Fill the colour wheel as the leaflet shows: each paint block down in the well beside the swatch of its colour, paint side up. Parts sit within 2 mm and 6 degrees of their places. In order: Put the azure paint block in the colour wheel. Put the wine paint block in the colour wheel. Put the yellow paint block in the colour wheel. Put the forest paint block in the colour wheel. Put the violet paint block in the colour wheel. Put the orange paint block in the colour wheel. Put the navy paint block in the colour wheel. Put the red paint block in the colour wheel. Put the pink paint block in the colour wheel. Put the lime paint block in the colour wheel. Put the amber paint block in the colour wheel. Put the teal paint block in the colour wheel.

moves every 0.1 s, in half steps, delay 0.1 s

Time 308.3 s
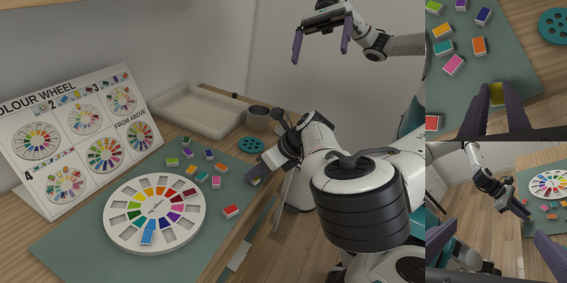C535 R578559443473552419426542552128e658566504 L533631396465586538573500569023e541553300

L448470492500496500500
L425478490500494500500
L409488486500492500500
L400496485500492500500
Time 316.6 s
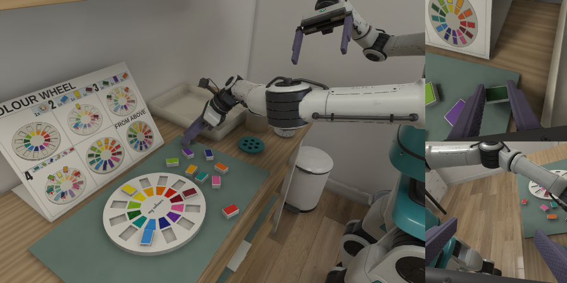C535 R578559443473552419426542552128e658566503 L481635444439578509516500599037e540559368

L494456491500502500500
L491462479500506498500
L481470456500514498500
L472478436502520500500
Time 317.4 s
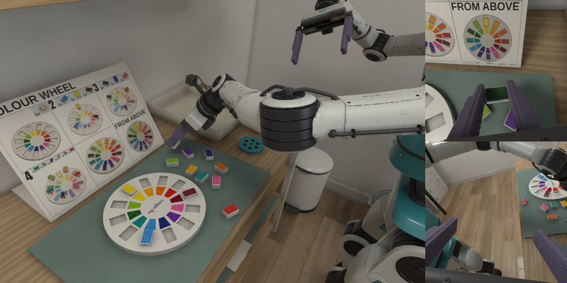C535 R578559443473552419426542552128e658566503 L472624422443578524538500592037e531552340

L464500413500528498500
L464502411500528498500
L464500411500528500500
L464502411500528500500
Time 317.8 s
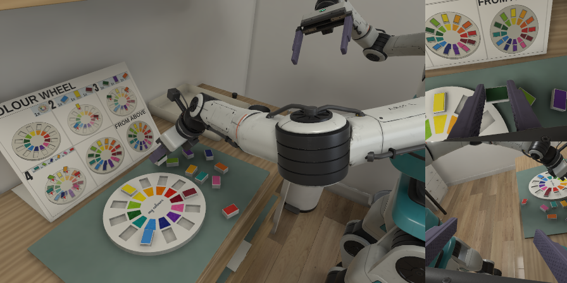C535 R578559443473552419426542552128e658566503 L464624403449579535557500582037e533548319

L464500411500528500500
L464500411498528500500
L465500410498528500500
L465502410500528500500
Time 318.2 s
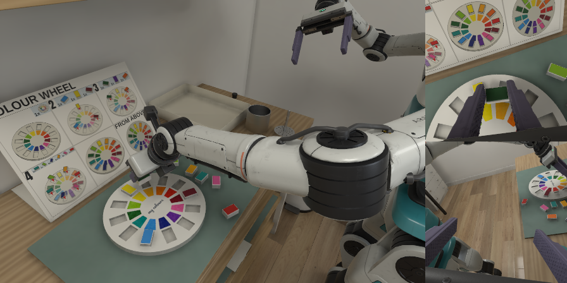C535 R578559443473552419426542552128e658566503 L456625382458579545573500568037e537547306

L465506408500528500500
L466510414498528500500
L473516433498524502500
L482518452500516502500
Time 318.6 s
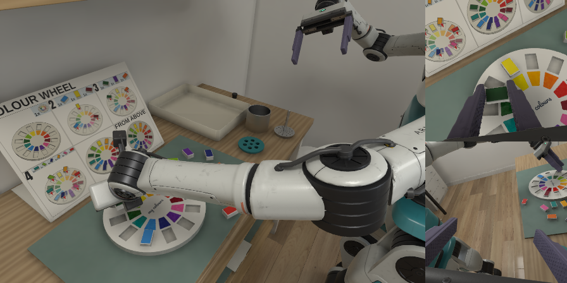C535 R578559443473552419426542552128e658566504 L448626363469579553585499552037e539552304

L490512473500508502500
hold
L500500500498500500500
hold
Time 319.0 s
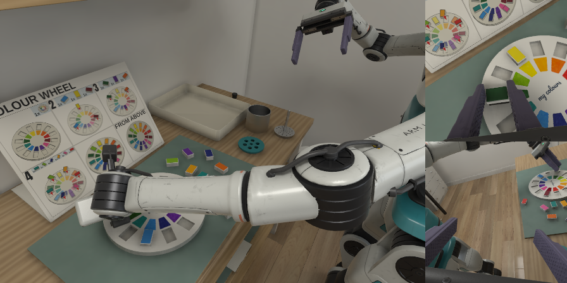C535 R578559443473552419426542552128e658566504 L447628358471578555588500547037e538555309

L500502500
L500512500
L500522502
L500522502
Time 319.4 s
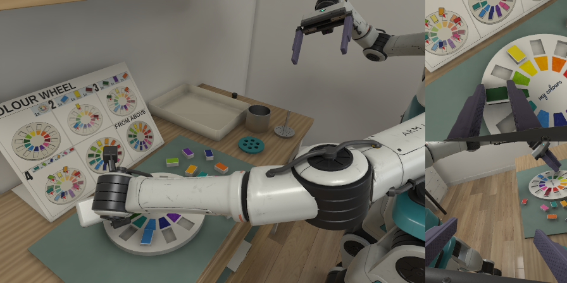C535 R578559443473552419426542552128e658566503 L447630358471579554588500547037e538555309

L500516500
L500512500
L500512500
L500510500
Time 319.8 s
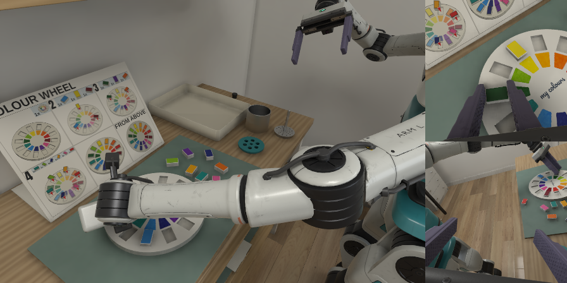C535 R578559443473552419426542552128e658566504 L447633358471579554588500547037e537558311

hold
hold
L500502500500502498510
L500502500500502498508
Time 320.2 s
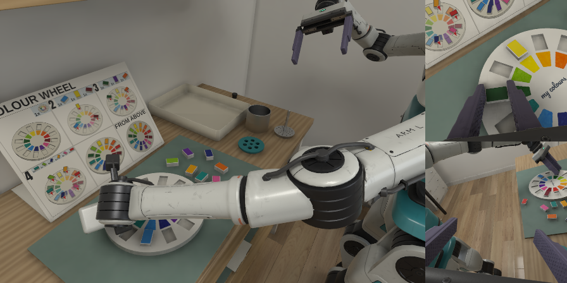C535 R578559443473552419426542552128e658566504 L447634358471578555588500547037e537558312

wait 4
L500500500
hold
hold
L500486500
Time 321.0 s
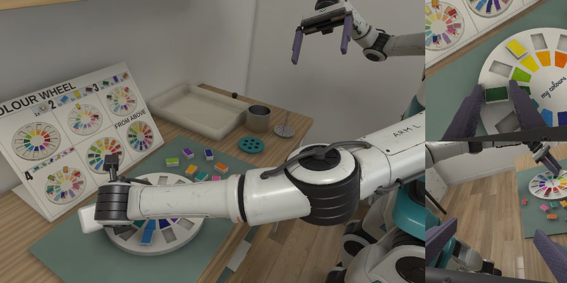C535 R578559443473552419426542552128e658566504 L447634358472579555589499547045e537558313

L500472502
L506466509
L514470524500498500500
L525478545500496500500
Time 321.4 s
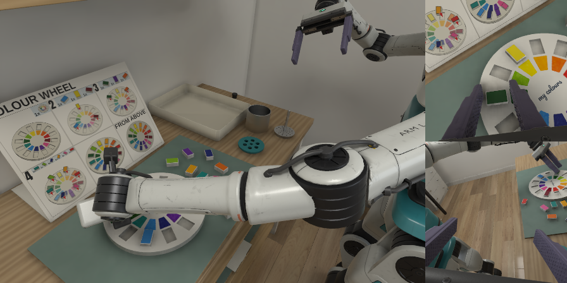C535 R578559443473552419426542552128e658566504 L447629359471579555588500547045e537556310

L535484567500496502500
L546492584502496502500e501478484
L549496593502496500500
L552498595502494500500
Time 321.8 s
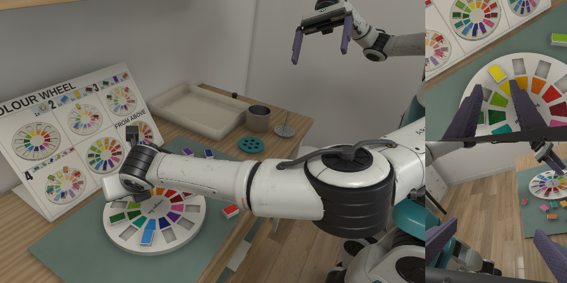C535 R578559443473552419426542552128e658566503 L455626373469578554587500550045e539551304

L552500595502494500500
L552500595502494500500
L552500595502494500500
L552500595500494500500
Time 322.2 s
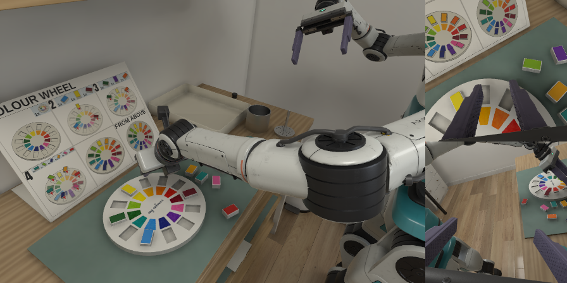C535 R578559443473552419426542552128e658566503 L466626394466578553585500553045e537548307

L552500595500494500500
L552504595502494500500
L549508589502494500500e487506557
L540514573
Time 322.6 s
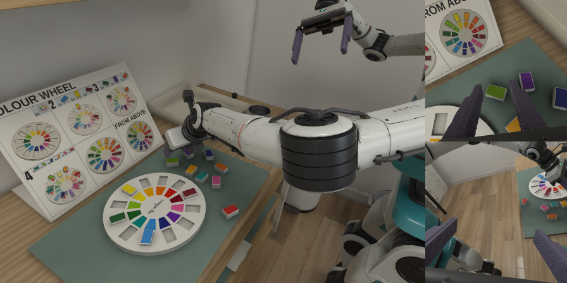C535 R578559443473552419426542552128e658566503 L477626416464577552582500557045e533548318

L529514552500496500500
L514510526
L504502510502500500500
L500500500
